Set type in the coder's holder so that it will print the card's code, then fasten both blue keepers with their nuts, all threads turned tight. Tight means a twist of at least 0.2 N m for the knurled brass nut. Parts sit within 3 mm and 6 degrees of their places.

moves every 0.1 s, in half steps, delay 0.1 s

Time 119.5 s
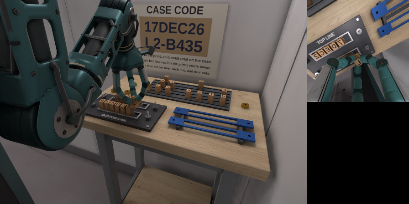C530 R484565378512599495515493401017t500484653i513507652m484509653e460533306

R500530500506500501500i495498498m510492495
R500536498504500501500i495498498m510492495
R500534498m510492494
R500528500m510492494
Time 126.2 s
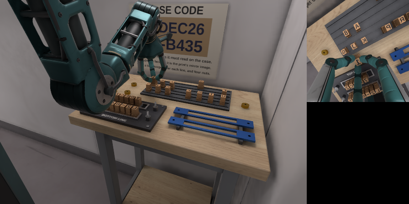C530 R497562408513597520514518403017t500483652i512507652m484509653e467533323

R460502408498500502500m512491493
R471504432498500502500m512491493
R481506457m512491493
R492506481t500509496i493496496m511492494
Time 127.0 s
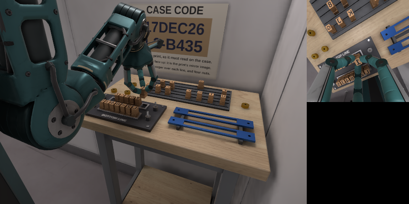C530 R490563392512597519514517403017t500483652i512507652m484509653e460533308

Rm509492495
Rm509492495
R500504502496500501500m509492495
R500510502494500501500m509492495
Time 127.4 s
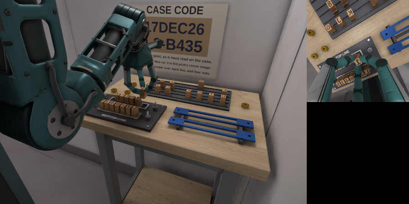C530 R490564392512598518514516402017t500483653i512507652m484509653e460533308

R500520500494502499500m509492495
R498530500494502499500m509492495
R498536500m509492495
R500536500i495497498m509492495
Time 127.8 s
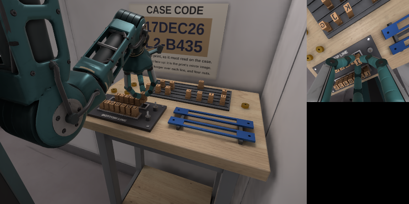C530 R490569392512598514513512402017t500483653i512507652m484509653e460533309

R500528498m509492495
R500518500m509492495
R500508500m509492495
Rm509492495
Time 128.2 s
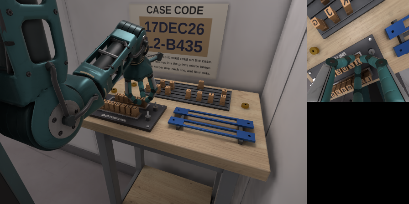C530 R490574392512598514513512402017t500483653i513507653m484509653e460533307

Rm509492495
Rm509492495
Rt500506497i497498498m507494496
Rt500502499i499499499m502498499
R500500500500502500500t500499500i501500500m499500500
Rt500499500i501501500m499501500
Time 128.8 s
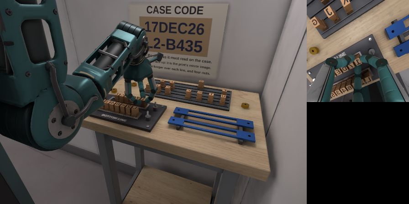C530 R490574392512598514513512402019t500482653i513508653m483510653e460533307

Rt500498500i502501500m499501500
Rt500498500i502501500m498501500
R500498500t500495500i506503500m496502500
R500484500i506503500m497502499
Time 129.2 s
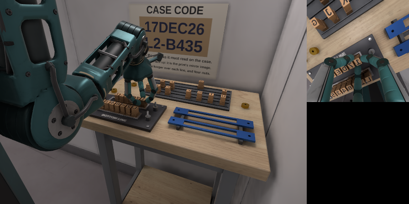C530 R490574392512598514512512402024t500479653i516509653m481511653e460533307

R504470502t500498500m499501499
R517468510500504502500
R535476523499510504500
R563486542499520506500
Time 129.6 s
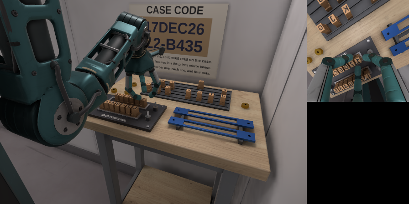C530 R494568394511598514509513401030t500477653i520512653m479512652e462533312

R585494557499526508500t500503500i498499500m502499500
R598498565497530510500t500504499i496498499m503498499
R602500568497530510500t500507498i492495497m508496497
R602500566499530508500t500501500i499499500m501500500
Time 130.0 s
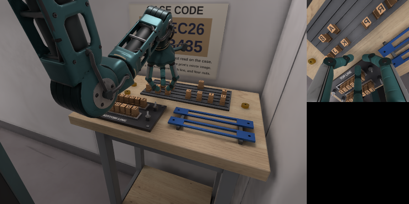C530 R513567407507599510488510401023t500481652i517510652m482510651e473531331

R602498566501530508500t500498501
R600498566499530508500t500497501m498501502
R600498566499530508500i502501501
R596500565499530508500
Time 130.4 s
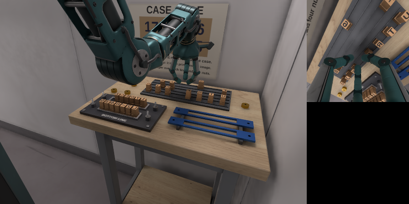C530 R534567422501600507466507406024t500479653i517510652m482510653e489522349

R589502560499528506500
R567504545501520504500
R543508528502512502500
R519510512500506500500
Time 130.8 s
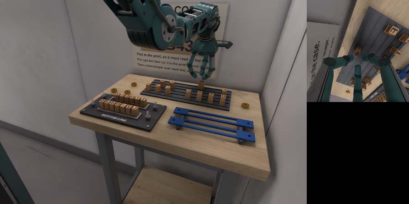C530 R549568431497600507451505413025t500479653i518510653m482510653e500510361

R506506503
R498504500
hold
hold
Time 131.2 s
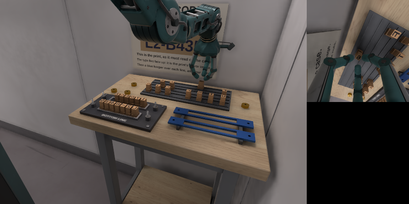C530 R550569432498600507451505413025t500479653i518510653m482510653e501509361

hold
R500504500
R500510500502502500500
R500518500
R500524498
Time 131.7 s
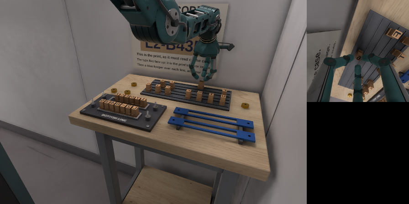C530 R550570432498600507450505414025t500479653i518510653m482510653e501510361

R500522498
R500518500t500503500i497498500m503498500
R500510500500502500500t500505500i495497500m505497500
Rt500505500
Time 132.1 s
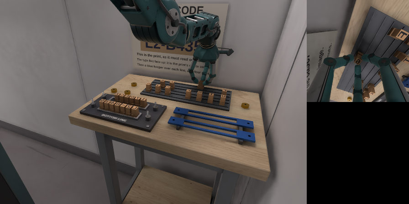C530 R550575432498600507450505414022t500481653i517510653m483510653e501509361

Rt500505500i500500499m500500499
Rt500505500i500500499m500500499
Rt500503499i493496497m507496497
Rt500504497i488493495m512493495
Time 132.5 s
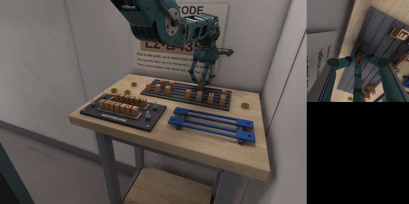C530 R550575432498600508449505414019t500486653i517510653m483510653e501509361

Rt500506496i485492493m515491493
Rm514492493
hold
hold
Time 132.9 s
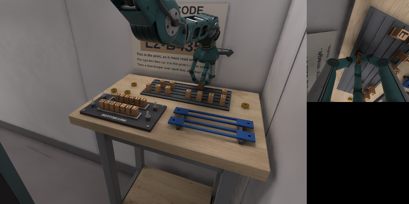C530 R550575432498600507449505414016t500487652i515509653m485509653e501509361

R500486500
R500470500
R498454500500498500500
R490446497498494500500
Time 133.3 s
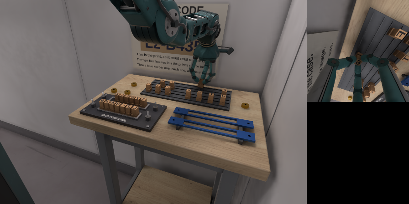C530 R550571432498600508449505414016t500487652i515509653m485509653e500510361

R465454489498482500500
R438472482500468500500
R415488475500454500500
R401496471498444500500
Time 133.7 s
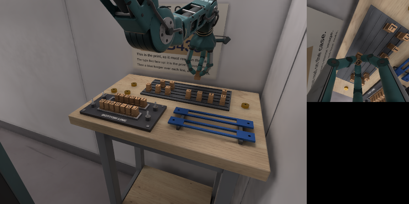C530 R541563429497600507464506407016t500487652i515509653m485509653e494517356

R395500470498442502500
R395502470498442502500
R395502470498442502500
R395502468498440502500
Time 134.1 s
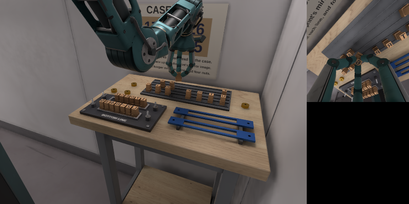C530 R519562422496600504505505400016t500487652i515509653m485509653e485524349

R395502468498440502500
R395500470498442500500i486493493m514493493
R393500470498442500500i486493493m514494493
R393502470496442501500i486493493m514494493
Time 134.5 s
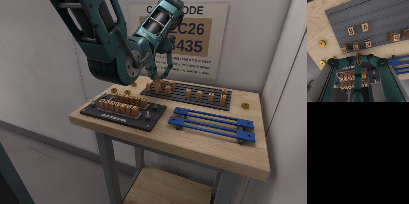C530 R496562415496600501547503412016t500487652i515509653m485509653e477527343

R395502470496442501500i486494493m514494493
R395500470498442502500i486494493m514494493
R399500471498444502500i486494493m514494493
R407502472498448502500i486494493m514494493
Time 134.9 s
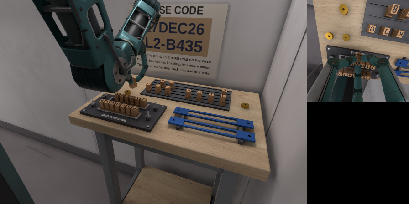C530 R474562409497600498579501439016t500487652i515509653m485509653e471529340

R432504479498462502500i486494493m514494493
R457506488498476502500i486494493m514494493
R478504495i486494493m514494493
R494504499500496502500i486494493m514494493
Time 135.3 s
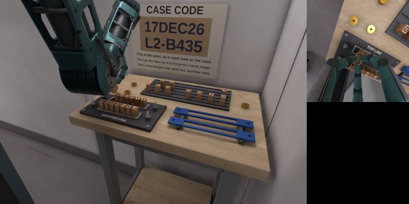C530 R461563405497600496592501460016t500487652i515509653m485509653e468530340

Ri486494493m514494493
Ri486494493m514494493
Ri486494493m514494493
Ri486494493m514494493
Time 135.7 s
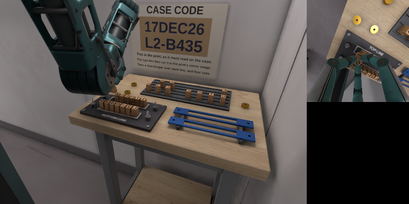C530 R461563405497600496592502461016t500487652i515509653m485509653e468530339

Ri486494493m514494493
R500504500i486494493m514494493
R500510500i486494493m514494493
R500522500i486494493m514494493
R500532500498502498500i486494493m515494493
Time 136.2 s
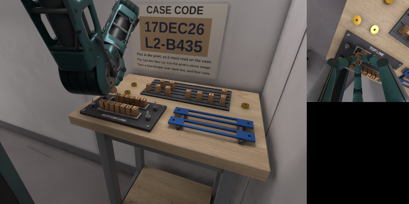C530 R461566405497600496592501461016t500487652i515509653m485509653e468530339

R500538500i486494493m515494493
R500536500500500500500i485494493m515495493
R500526500i485494493m515495493
R500516500i485494493m515495493
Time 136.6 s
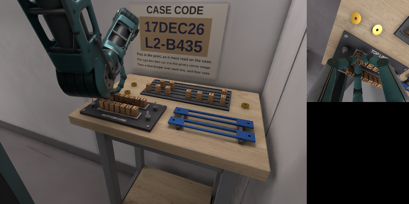C530 R461573405497600495592501460016t500487651i515509653m485509653e467530337

R500508500t500505498i485494493m515495493
Ri485494493m515495493
Ri485494493m515495493
Ri485494493m515495493
Rt500503498i489496495m511496495
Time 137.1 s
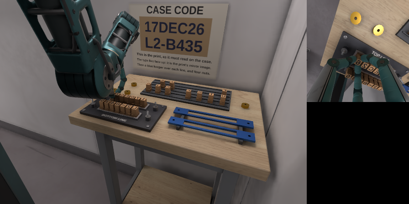C530 R461574405497600495592501460016t500487652i515509653m485509653e467530337

Rt500501500i496499499m504499499
R500500500500502500500t500499500i501500500m499500500
Rt500499500i501501500
Rt500498500i501501500m499501500
Rt500497500i502501500m498501500
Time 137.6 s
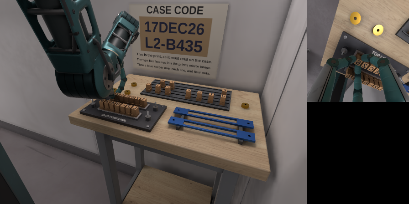C530 R461574405497600495591501459019t500485652i517510653m483510653e467531337

R500498500
R500486500t500492500i506503499m494503499
R502470498500498500500t500487500i510506499m490506499
R504464497502492498500t500483500i512507499m488507499
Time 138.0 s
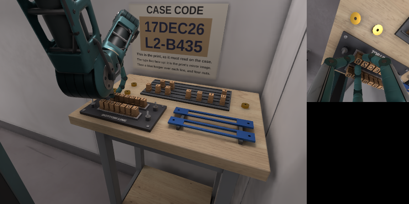C530 R461571405497600495592501460032t500477652i522513652m478513653e467530337

R511468493506484497500i509505500
R522472487519470494500
R533478478534456488500
R547488468547450478500
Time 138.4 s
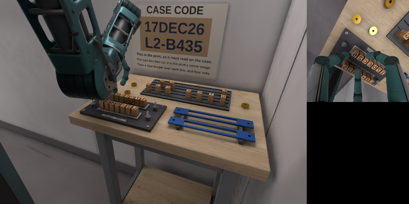C530 R466565402502600510598500480054t500465652i530517652m469518652e468531333

R556496461554446469500
R560500459552442460500
R561502462543442451500
R561504464532440442500
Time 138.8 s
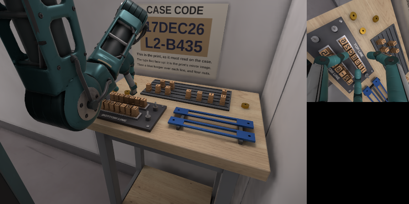C530 R479564395515586549595474517054t500465652i530518652m469518652e462533314

R561504466520438436500
R563502466509436433500
R563502464499434431500
R565502464487430432500
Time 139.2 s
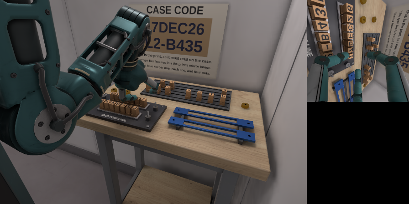C530 R492564388524571567556434550054t500465652i530518652m469518652e457533304

R567502466478428435500
R567500468469428442500
R566500470461428446500
R566500470455428456500
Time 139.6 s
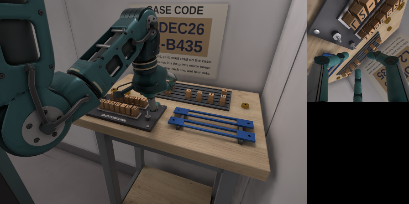C530 R506564381519574564491436576054t500465652i530518652m469518652e457533307

R568498471452428466500
R570496471451428475500
R570498471450428483500
R568498473451420486500
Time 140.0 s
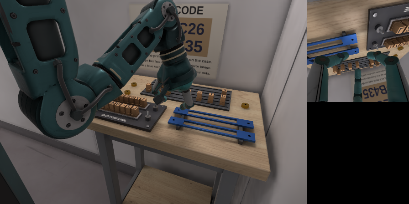C530 R520564373504591542439469573054t500465652i530518652m469518652e465533318

R566498472456412484500
R566500472462406483500
R564500472466404483500
R556506475472414484500
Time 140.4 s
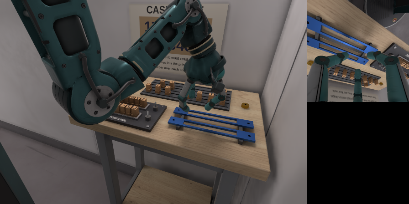C530 R533565366496599513403493524054t500465652i530518652m469518652e472533323

R545514482477432487500
R530524490485456492500
R519530494493474495500
R506530499498488498500
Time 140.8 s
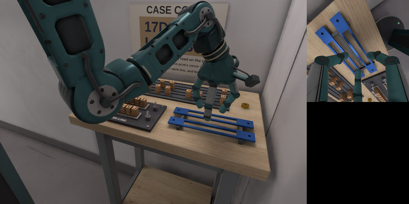C530 R540569363499600500401499488054t500465652i530518652m469518652e473533323

R502522500
R500512500
hold
hold
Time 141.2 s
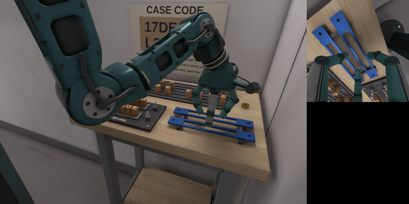C530 R540572363500600500401500486054t500465652i530518652m469518652e472533322

hold
R500508500
R502518502
R502530502
R502536502
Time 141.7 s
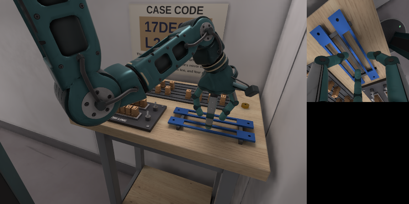C530 R540576363500600500401500486054t500465652i530518652m469518652e472533322

R500532500
R500520500
R500510500
hold
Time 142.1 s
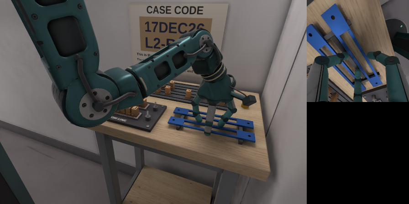C530 R540581363500600500401500486054t500465652i530518652m469518652e471533321

hold
Rt500502500i498499500m502499500
Rt500504500i496498500m504498500
hold
Rt500504500i496497500m504498500
Rt500504500i501500500m504498500
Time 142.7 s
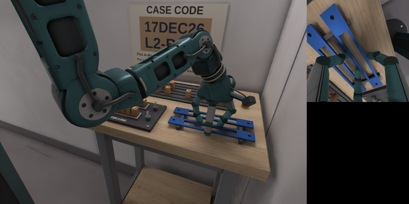C530 R540581363500600500401500486048t500468652i528516653m472516652e471533321

Rt500501500i496498499m503498499
Rt500504499i492495497m506496498
Rt500507497i487492495m510494496
hold
hold
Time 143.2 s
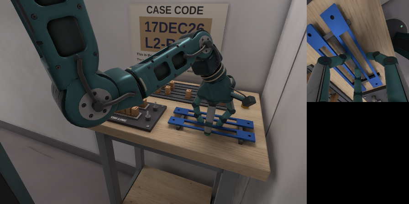C530 R540581363500600500401500486042t500472651i528516652m476514651e471533321

hold
Rt500504499
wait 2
R500486500
R500472500
